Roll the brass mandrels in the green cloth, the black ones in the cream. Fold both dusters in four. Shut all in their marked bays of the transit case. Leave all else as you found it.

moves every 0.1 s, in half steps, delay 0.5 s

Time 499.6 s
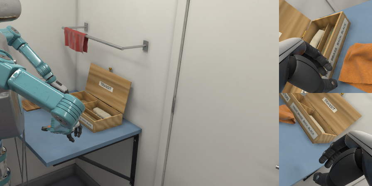C520 R435690583511594532533466588021t515528624i521565625m504565625e445610492 L395685677499600500400499498018t515470624i521437625m504436625e318592695

L479500516500516500500e502480501
L485500512500512500500e500490500
L493500508e500496500
L497500501500502500500
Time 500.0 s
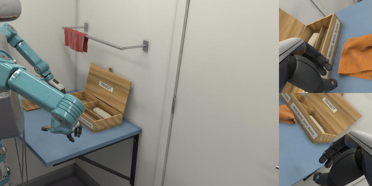C520 R435690583511594532533466588021t515528624i521565625m504565625e445610492 L390684681499600500401499513018t515470624i521437625m504436625e313589695

hold
hold
L504504482500502500500t500505500i500495500m500495500
L508508465500506500500
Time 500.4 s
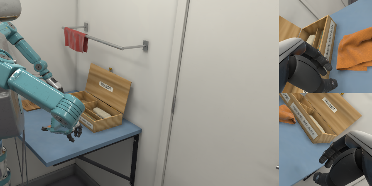C520 R435690583511594532533466588021t515528624i521565625m504565625e445610492 L386684684499600500403499523018t515470624i521437625m504436625e313585695

L510512455500508500500i500495500e498528499
L508516452500508500500e494540498
L509522450500508500500e503542497
L512526449500508500500e514540496
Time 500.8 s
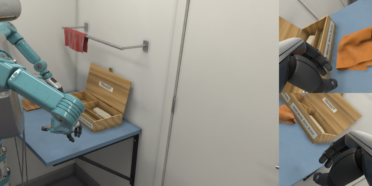C520 R435690583511594532533466588021t515528624i521565625m504565625e445610492 L386684684500600500403499523018t515470624i521437625m504436625e313585695

L512532449500510500500
L508534452500510500500
L507536456500510500500
L508538460499510497500
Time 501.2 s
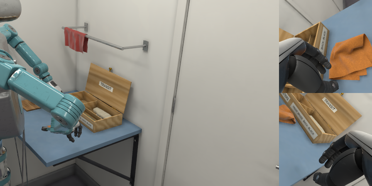C520 R435690583511594532533466588021t515528624i521565625m504565625e445610492 L388687674499600500404499529028t515475624i521431625m504431625e314590695

L506540464499512497500
L504542470500512500500
L502544475500510500500
L503546480500510500500
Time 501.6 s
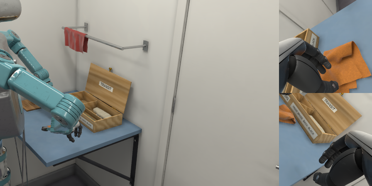C520 R435690583511594532533466588021t515528624i521565625m504565625e445610492 L390694663499600501407499536028t515475624i521431625m504431625e318598694

L501542490500508500500
L501534496
L500520500
hold
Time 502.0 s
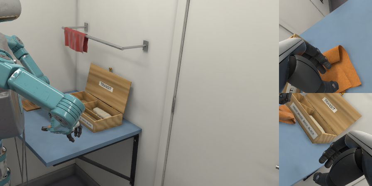C520 R435690583511594532533466588021t515528624i521565625m504565625e445610492 L392703656499600500410499544028t515475624i521431625m504431625e323605693

hold
hold
Lm500499500
L498502499
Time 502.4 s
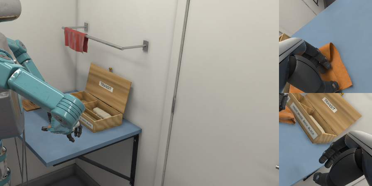C520 R435690583511594532533466588021t515528624i521565625m504565625e445610492 L392711653499600500412500548028t515475624i521431625m504431625e328611691

L498504499
L500506500
Lm501499501
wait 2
L497506501
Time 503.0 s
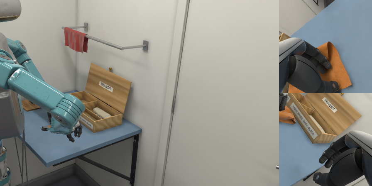C520 R435690583511594532533466588021t515528624i521565625m504565625e445610492 L392711653500600500412500548028t515475624i521431625m504431625e328612690

Lt500501500
Lm500498502
Lm499498502
hold
Lm499497502
Lt500497500i500502500m500502501
L500506500t500495500i500504500m500505500
L503506499t500495500
L503506499t500495500i500504500m500505500
L503504499t500495500i500504500m500504500
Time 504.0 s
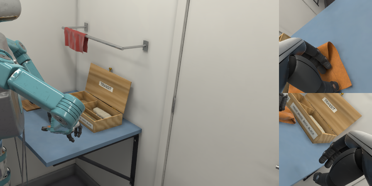C520 R435690583511594532533466588021t515528624i521565625m504565625e445610492 L392712653500600500412500548029t515476624i521431625m504432625e328612690

L503506499i500504500m500504500
L505506498t500495500i500504500m500504500
Lt500495500i500504500m500504501
L503504497t500494500i500504500m500503501
L503504497t500494499i500504500m500504500
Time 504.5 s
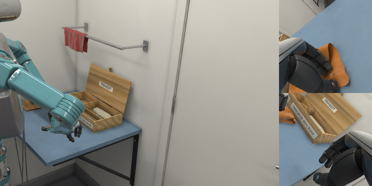C520 R435690583511594532533466588021t515528624i521565625m504565625e445610492 L393712653500600500412500548020t515471624i521436625m504437625e328612690

L503506497t500493499i500505500m500504500
L503506499i500504500m500504500
Lt500494500i500505500m500504501
L500504500t500494500i500505500m500504501
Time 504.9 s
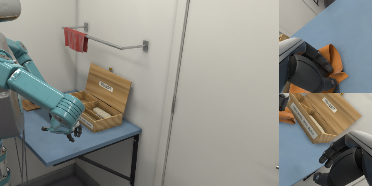C520 R435690583511594532533466588021t515528624i521565625m504565625e445610492 L394712653500600500412500548011t515467625i521440625m504442625e329612690

Lt500499499i500506499m500500501
Li500507499m500499500
Lt501488496i499507497m500504498
Lt503472490i498514493m501509496
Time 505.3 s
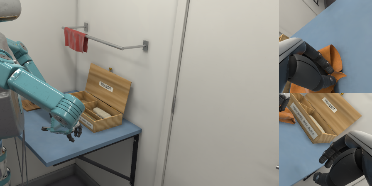C520 R435690583511594532533466588021t515528624i521565625m504565625e445610492 L395712652500600500412500548002t515463625i521445625m504446625e330613690

Lt505460481i497522488m501513493
Lt507457478i498524486m501513493
hold
hold
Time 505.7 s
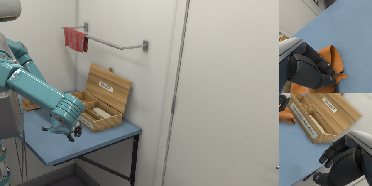C520 R435690583511594532533466588021t515528624i521565625m504565625e445610492 L395711652500600500412500548000t515464625i521449626m504448626e330613690

Lt508463479i498516490
hold
Lt508464479
L500500500
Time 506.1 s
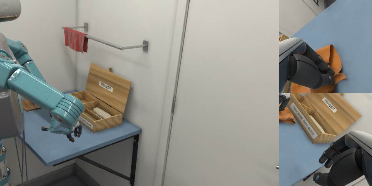C520 R435690583511594532533466588021t515528624i521565625m504565625e445610492 L395711652500600500412500548000t512460625i520453625m504449625e330613690

Le488510498
Le480518495
Le477520494
Le477522492
Le475522491
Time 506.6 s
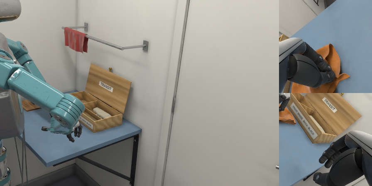C520 R435690583511594532533466588021t515528624i521565625m504565625e445610492 L395711652500600500412500548000t512457624i521457622m505448625e330613690

Le474524489
Le473526486
Le473528486
Le474528484
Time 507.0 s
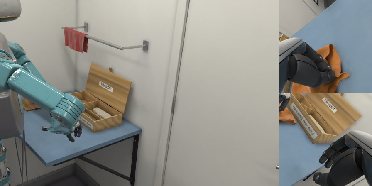C520 R435690583511594532533466588021t515528624i521565625m504565625e445610492 L395711652499600500412499548000t512456624i521457622m505447625e326615689

Le474530483
Le476530479
Le476530477
L500498500
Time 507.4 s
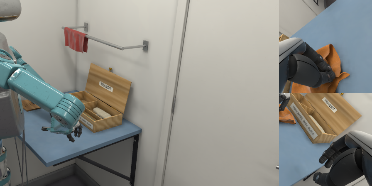C520 R435690583511594532533466588021t515528624i521565625m504565625e445610492 L395711652499600500412499547000t512456624i521457622m505447625e321620687

L500494500500502500500
L499490502
L501486504501502498500
L501482504501504498500
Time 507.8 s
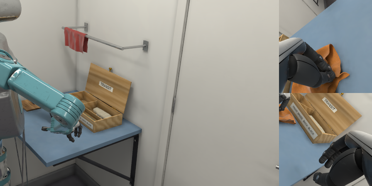C520 R435690583511594532533466588021t515528624i521565625m504565625e445610492 L395711652500600500412500548000t512456624i521457622m505447625e315627683

L502480507498506499500
L501478509498506499500
L502478513500508500500
L503484516500510500500
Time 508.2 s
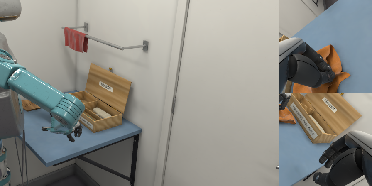C520 R435690583511594532533466588021t515528624i521565625m504565625e445610492 L394710652499600500412499548000t512456624i521457622m505447625e314628682

L504494518499512502500
L507498524500516500500
L508500524500518500500
L508502524500518500500
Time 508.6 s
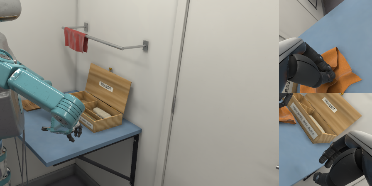C520 R435690583511594532533466588021t515528624i521565625m504565625e445610492 L395705654500600500415501552000t512456624i521457622m505447625e313625683

L505504521500518500500
L505506517500514500500
L504510512500508500500
L504514508500504500500
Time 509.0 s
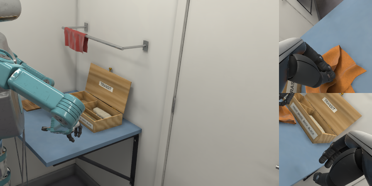C520 R435690583511594532533466588021t515528624i521565625m504565625e445610492 L396704659500600500421500561000t512456624i521457622m505447625e315623685

L502516505500504500500
L501518504
L501518504502502501500
hold
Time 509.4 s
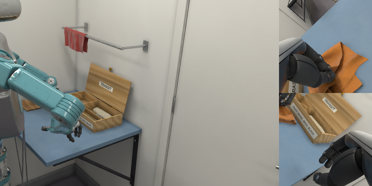C520 R435690583511594532533466588021t515528624i521565625m504565625e445610492 L397705663500600499428500569000t512456624i521457622m505447625e318624684

L502504501
hold
L500500500
hold
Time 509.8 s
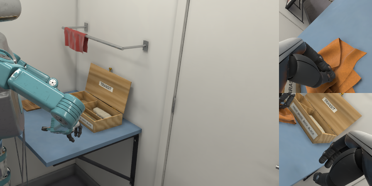C520 R435690583511594532533466588021t515528624i521565625m504565625e445610492 L397708664500600500430500571000t512456624i521457622m505447625e320626683

hold
Re490514486
Re477530469
Re468536463
Re468534465
Re466536469
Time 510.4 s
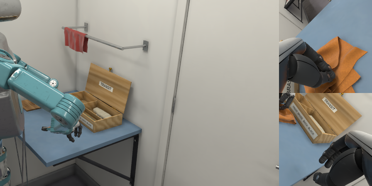C520 R435690583511594532533466588021t515528624i521565625m504565625e445610492 L398709664500600500430500571000t512456624i521457622m505447625e321627683

Re465536473
Re466532475
Re465532479
Re464532481
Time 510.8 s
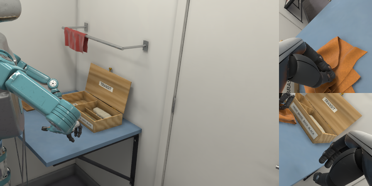C520 R435690583511594532533466588021t515528624i521565625m504565625e441615487 L398709664500600500430500571000t512456624i521457622m505447625e321627683

Re464532483
Re462532487
Re462532489
Re461530491
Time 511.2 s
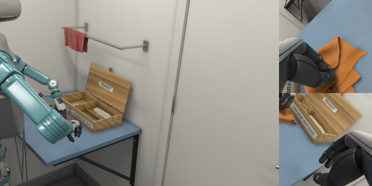C520 R435690583511594532533466588021t515528624i521565625m504565625e434622481 L398709664500600500430500571000t512456624i521457622m505447625e321627683

Re460532492
R496500505500498500500t500498500i500503500m500502500e468526499
R489498519496492501500e495516515 L503498503
R484496535494488500500e518506532 L507494505
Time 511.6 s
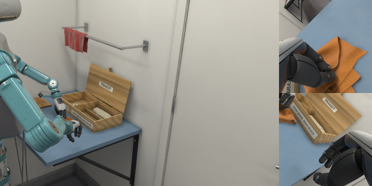C520 R435690583511594532533466588021t515528624i521565625m504565625e426629477 L398709664500600500430500571000t512456624i521457622m505447625e321627683

R478496543492486499500e530504542 L509494505498500499500
R475496546491484501500 L508494507
R472498550490482503500 L506494506
R473498554489480502500 L509492505
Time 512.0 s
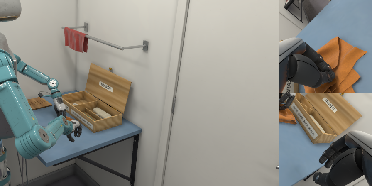C520 R435690583511594532532466588022t515528624i521565625m504565625e419635476 L397709664500600500430500571000t512456624i521457622m505447625e321627683

R469496557489480502500 L509492505
R467496558489478502500 L509494505
R464498560489478502500 L507494505
R464500561489478500500 L505496504
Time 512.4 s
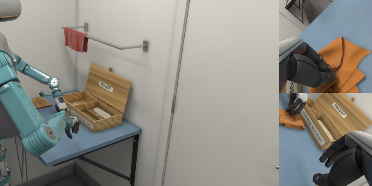C520 R430689592508596527523472593026t515526624i521568625m504567625e424637484 L399708665500600499430500571000t512456624i521457622m505447625e322627683

R459500562489476500500
R457502561490476499500
R457506563492476499500 L500500500
R454512564494476500500
